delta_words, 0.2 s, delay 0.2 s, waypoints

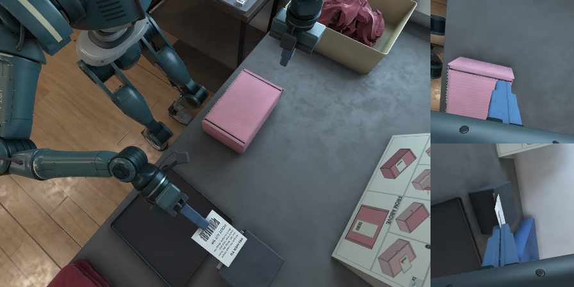R -43 530 11, 72 41 -56, 33 -91 -24, 0. L 179 487 429, 0 100 0, 82 0 -57, 0. Base. Camera 652, -2 93 36, 100 3 0

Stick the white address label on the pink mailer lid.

R left 6 up 49 away 48 tipaway 3 ccw 4 tipleft 6 L right 0 open 1 B500500500
